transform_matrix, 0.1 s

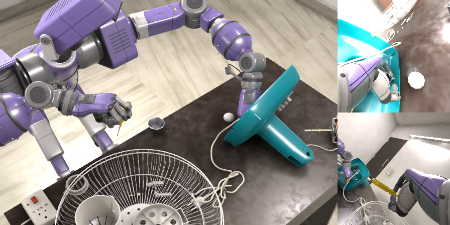R 519 -11 292, 48 39 -78, 52 60 61, 2, tips 18 34 107, 19 56 107, 6 45 63, -10 43 55. L 557 422 2, 7 6 -100, -64 77 0, 11, tips 18 -29 106, 18 -66 108, 6 -43 75, -10 -40 66. Camera 1203 -369 1143, -55 40 -73, 61 79 -3
right matrix: -0.707 0.516 0.483 0.519 0.702 0.596 0.390 -0.011 -0.087 0.615 -0.784 0.292; gripper: 0.002; thumb: 0.018 0.034 0.107; index: 0.019 0.056 0.107; middle: 0.006 0.045 0.063; ring: -0.010 0.043 0.055
left matrix: -0.764 -0.641 0.075 0.557 -0.638 0.768 0.064 0.422 -0.099 0.002 -0.995 0.002; gripper: 0.011; thumb: 0.018 -0.029 0.106; index: 0.018 -0.066 0.108; middle: 0.006 -0.043 0.075; ring: -0.010 -0.040 0.066

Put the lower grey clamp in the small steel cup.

right gripper: 0.001; thumb: 0.019 0.041 0.104; index: 0.020 0.049 0.103; ring: -0.010 0.042 0.056
left matrix: -0.764 -0.641 0.075 0.558 -0.637 0.768 0.065 0.422 -0.099 0.002 -0.995 0.002; gripper: 0.004; thumb: 0.018 -0.034 0.106; index: 0.019 -0.061 0.108; ring: -0.010 -0.041 0.066
